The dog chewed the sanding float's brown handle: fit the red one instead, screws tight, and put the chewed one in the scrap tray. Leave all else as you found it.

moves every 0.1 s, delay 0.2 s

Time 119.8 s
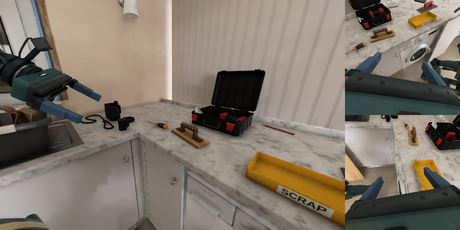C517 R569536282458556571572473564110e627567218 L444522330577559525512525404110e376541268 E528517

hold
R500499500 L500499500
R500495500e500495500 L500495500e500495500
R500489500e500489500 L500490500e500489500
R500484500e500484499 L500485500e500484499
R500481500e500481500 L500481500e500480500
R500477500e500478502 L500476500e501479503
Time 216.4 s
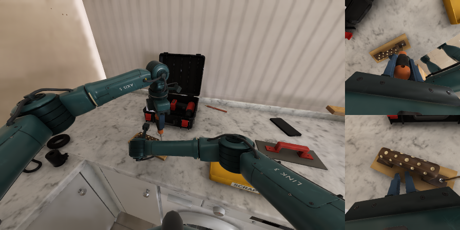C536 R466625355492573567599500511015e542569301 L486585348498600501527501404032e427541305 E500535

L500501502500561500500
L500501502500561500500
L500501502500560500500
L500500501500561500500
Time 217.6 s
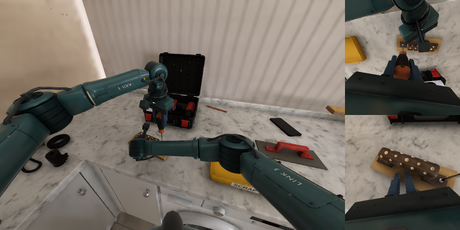C536 R466625355492573567599500511015e542569301 L487586349501600501423500564032e426540305 E500535

hold
L499504501499476500500
L499504501499452500500
L498504501499442500500
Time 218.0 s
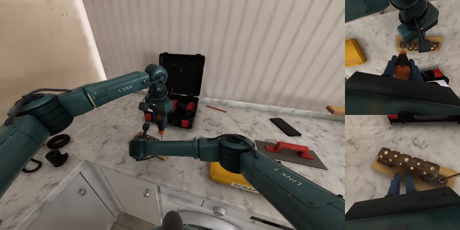C536 R466625355492573568599500511015e542569301 L487588349501600501424500566032e426541305 E500535

L498504500500440500500
L498504500500439500500
L498504500499441500500
L499504500499440500500
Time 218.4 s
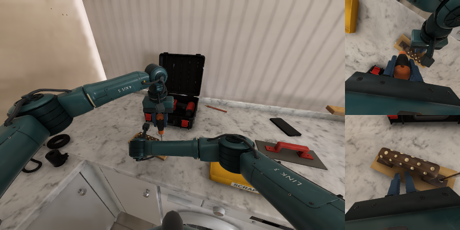C536 R466625355492573568599500511015e542569301 L487588349501600502401501484032e425541305 E500535

L499504500499440501500
L499504499499440501500
L499504499499440500500
L499504499499440500500
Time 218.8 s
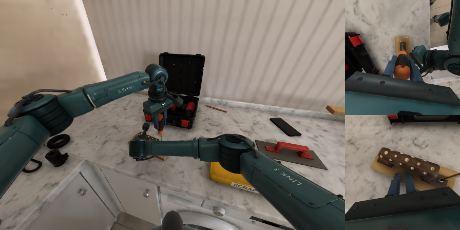C536 R466625355492573568599500511015e542569301 L487587349499600502440502420032e426542305 E500535

L499504499498440500500
L500504499498440500500
L500504499498440500500e504507501
L500504499498440500500
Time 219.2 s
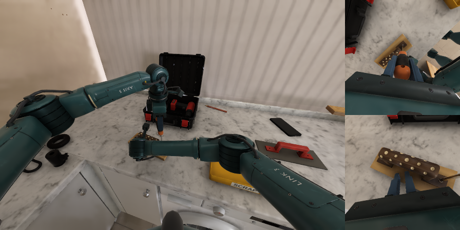C536 R466625355492573568599500511015e542569301 L486587348499600502523502403032e426542305 E500535

L500504500498440500500
L501504500498439500500
L501504500499439500500
L501504500499441500500
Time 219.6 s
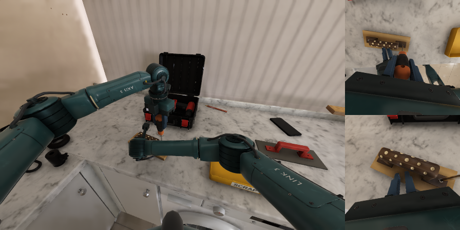C536 R466624355492573568599500511015e542569301 L487587348499600500594501465032e427544305 E500535

L500504500499440499500
L500504501499439499500
L500504501499439500500
L500504502499441500500
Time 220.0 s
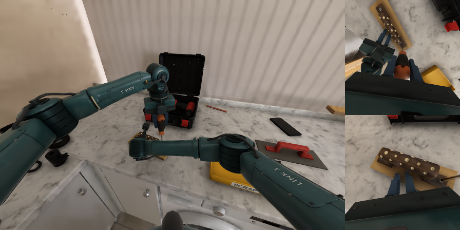C536 R466624355492573568599500511015e542569301 L487587348500600500592500539032e427544305 E500535

L500504502499440500500
L500504502499440499500
L500504501499444500500
L499504501499465500500
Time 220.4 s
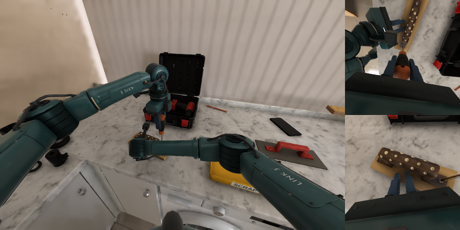C536 R466624355492573568599500511015e542569301 L487587349501600500517500598032e427546305 E500535

L499504501500486500500
hold
hold
L500483501
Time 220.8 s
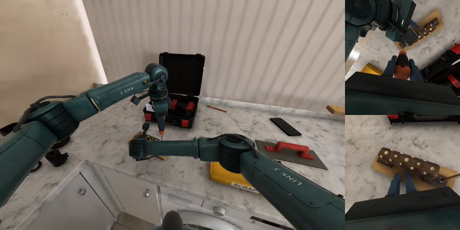C536 R466624355492573568599500511015e542569301 L487587349501600500476500597032e427546305 E500535

Re500502499 L500463501e503474501
L500450500e503457500
R501503499 L500454500e501455496
R500488496 L500471500e502470497
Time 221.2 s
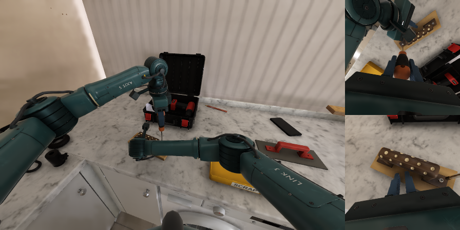C536 R466624355492573567599500511015e542569301 L487577349501600500475500597032e428536305 E500535

R499471492 L500490500
R494460487 L500499500
R490462482 L497500502
R490460485 L481499511e491491497
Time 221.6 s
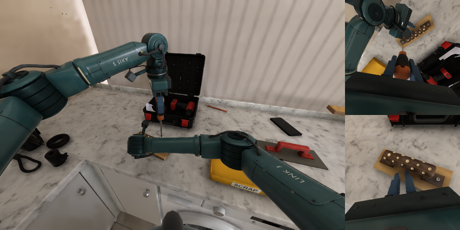C536 R466618353492574567599500511015e544566302 L487567348501600500475500597032e428528304 E500535

R494461492 L463497520e482490494
R497476497 L455495524500500499500
R499492499 L455496524
L454496523501500500500
